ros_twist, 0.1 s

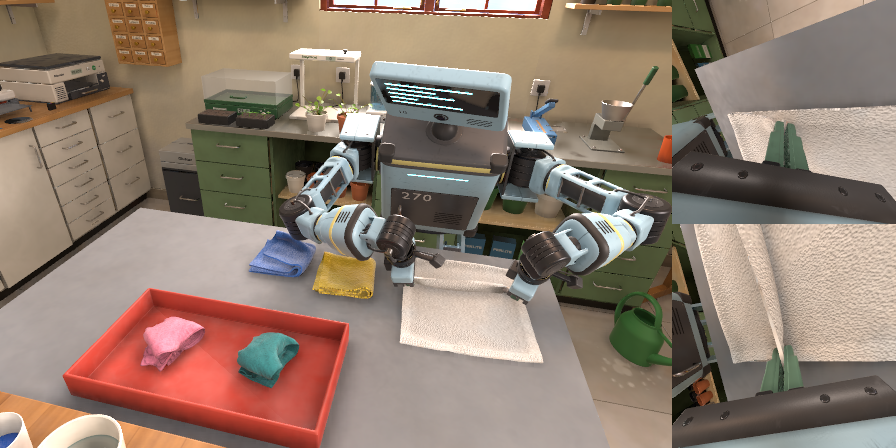R 450 -42 826, -44 21 -87, 89 5 -44, 3. L 440 219 826, -47 1 -88, 80 -41 -43, 4. Base. Camera 1313 -57 1476, -85 -18 -50, -22 98 2

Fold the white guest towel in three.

right_twist: {linear: {x: 0.000, y: 0.000, z: 0.000}, angular: {x: 0.00, y: 0.00, z: 0.00}}
right_gripper: {position: 0.001}
left_twist: {linear: {x: 0.020, y: 0.010, z: 0.020}, angular: {x: 0.00, y: 0.00, z: 0.09}}
left_gripper: {position: 0.000}
cmd_vel: {linear: {x: 0.000, y: 0.000}, angular: {z: 0.00}}
